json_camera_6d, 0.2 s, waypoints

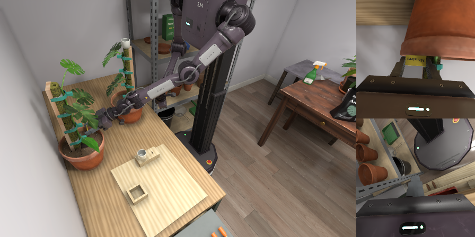R -87 -87 1336, 17 36 92, 13 92 -38, 0. L -448 51 952, -85 52 0, 39 65 -65, 47. Base. Camera 1665, 8 -73 -68
{"right": {"position": [-0.087, -0.087, 1.336], "rotation": [0.976, -0.186, -0.113, 0.131, 0.916, -0.380], "gripper": 0.000}, "left": {"position": [-0.448, 0.051, 0.952], "rotation": [0.338, 0.558, 0.758, 0.394, 0.647, -0.653], "gripper": 0.047}, "base": [0.000, 0.000, 0.000]}

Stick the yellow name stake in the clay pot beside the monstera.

{"right": {"position": [-0.087, -0.087, 1.336], "rotation": [0.976, -0.185, -0.112, 0.130, 0.916, -0.379], "gripper": 0.000}, "left": {"position": [-0.448, 0.052, 0.953], "rotation": [0.341, 0.557, 0.757, 0.394, 0.647, -0.653], "gripper": 0.061}, "base": [0.000, 0.000, 0.000]}
